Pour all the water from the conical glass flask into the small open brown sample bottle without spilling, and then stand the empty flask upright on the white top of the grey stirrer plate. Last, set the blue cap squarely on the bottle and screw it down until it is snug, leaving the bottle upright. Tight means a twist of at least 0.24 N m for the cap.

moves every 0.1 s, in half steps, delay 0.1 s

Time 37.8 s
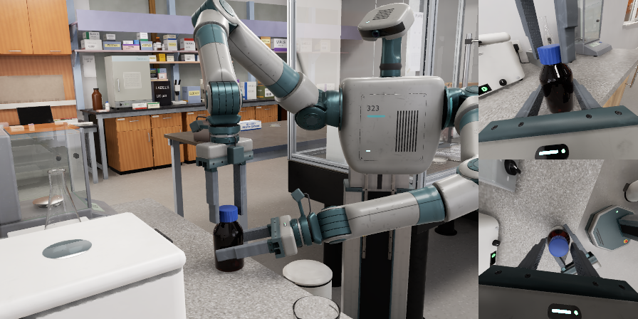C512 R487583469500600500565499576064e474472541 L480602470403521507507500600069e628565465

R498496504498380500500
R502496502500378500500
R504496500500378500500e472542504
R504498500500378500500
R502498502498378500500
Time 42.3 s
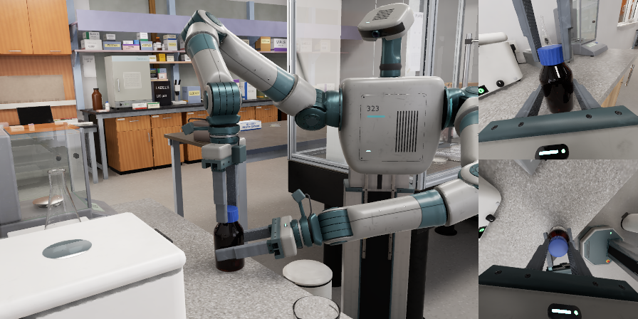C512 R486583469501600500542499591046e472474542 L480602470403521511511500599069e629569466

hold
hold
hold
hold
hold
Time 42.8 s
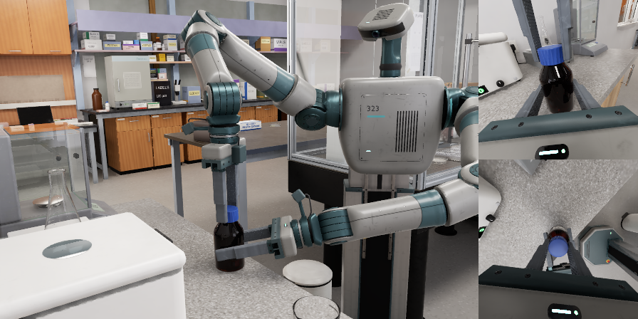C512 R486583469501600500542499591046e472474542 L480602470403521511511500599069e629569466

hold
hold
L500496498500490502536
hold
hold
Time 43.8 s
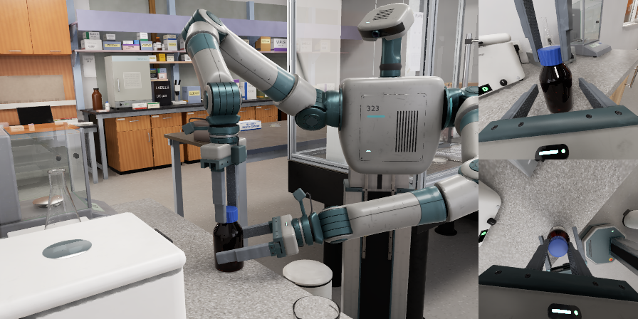C512 R486583469500600500546500589046e473474542 L481601470402521507507500600105e630565464

L599444494
L608438497
L598444498
L576456501
R502492502 L548472501
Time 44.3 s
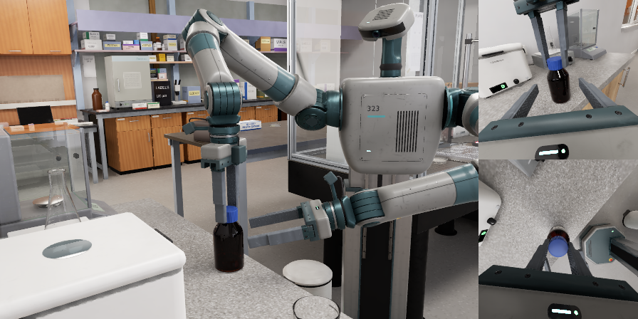C512 R486583469500600500546500589046e473474542 L500591468402521506506500600105e646549454

R502484502 L524484502
R497472510
R488462525500498500500
R468466552500494500500
R447482581500488500500
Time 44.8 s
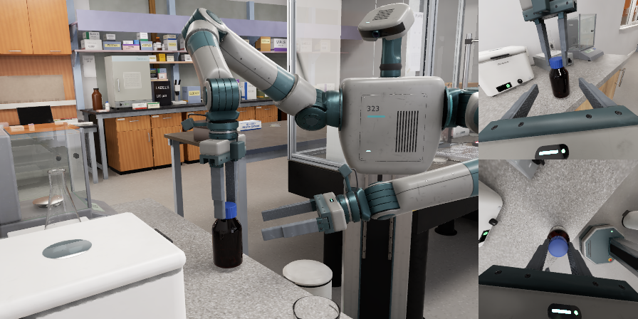C512 R485580470500600500546500589046e472473545 L506588468402521507507500600105e652546453

R429498602500486500500
R421506611500484500500e440550618
R421502611502482500500e446554621
R427492607502482500500
R442496588502486502500
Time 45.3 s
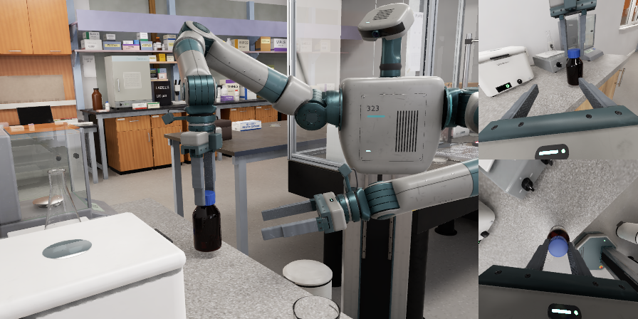C512 R469579492501600499535501594046e460482575 L506588468402521507507500600105e652546453

R466510558
R486522529502496502500
R497522510
R502516502
R502506502
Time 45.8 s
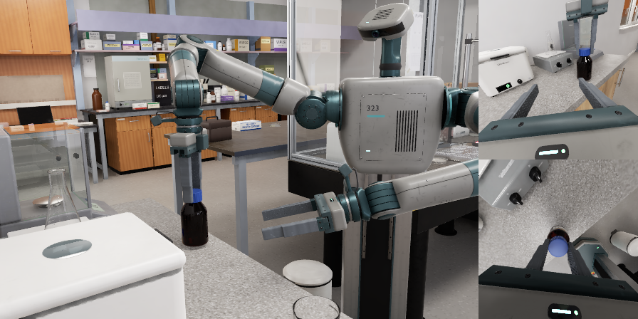C512 R463582501500600500530500595046e457486582 L506588468402521507507500600105e652546453

R502500502500500500529
hold
R502500502
hold
R502492502
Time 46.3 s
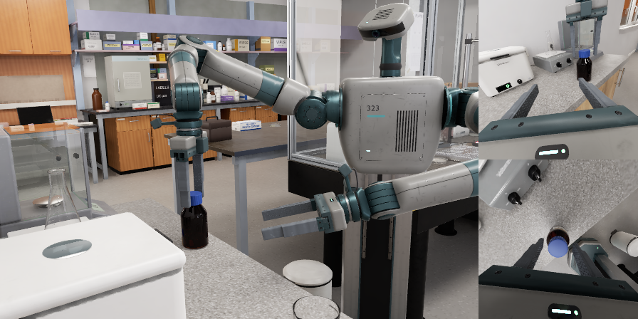C512 R463584501500600500530500595075e457486581 L506588468402521507507500600105e652546453

R504480502
R504458504
R502432502
R502414502
R502404502
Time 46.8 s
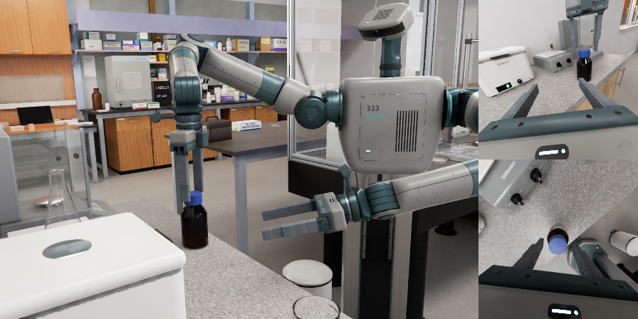C512 R463578502500600500530500595075e458484583 L506588468402521507507500600105e652546453

R504414502
R504432502
R504456502
hold
hold
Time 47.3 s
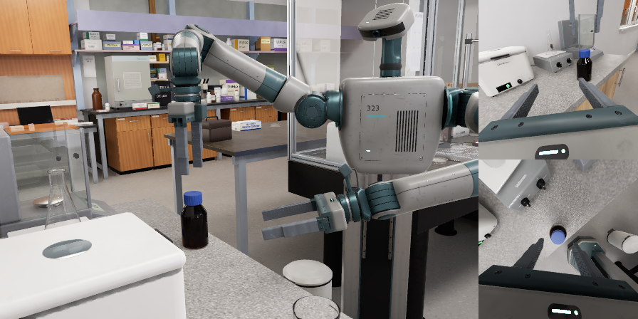C512 R463562502500600500530500595075e462478585 L506588468402521507507500600105e652546453

hold
hold
hold
hold
hold
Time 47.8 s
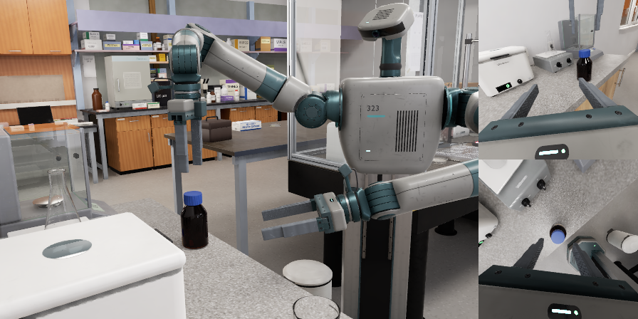C512 R463561502500600500530500595075e462477585 L506588468402521507507500600105e652546453

hold
hold
hold
hold
hold
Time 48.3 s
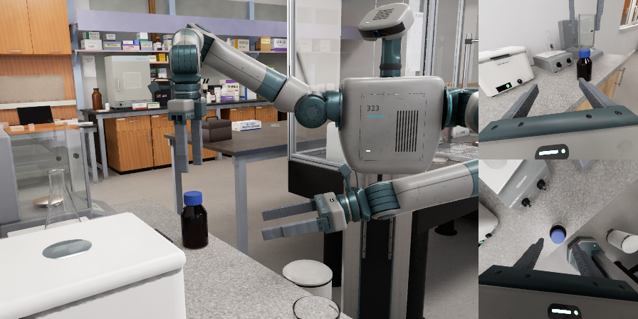C512 R463561502500600500530500595075e462477585 L506588468402521507507500600105e652546453

hold
hold
hold
hold
hold
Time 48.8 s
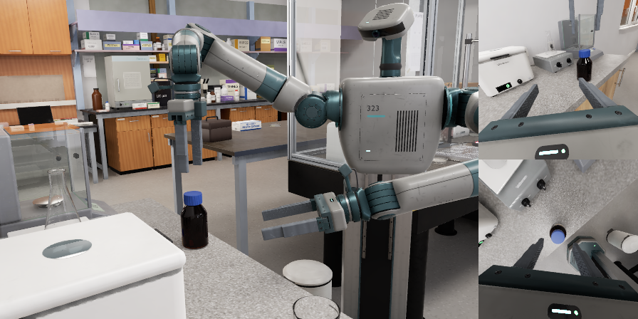C512 R463561502500600500530500595075e462477585 L506588468402521507507500600105e652546453

done
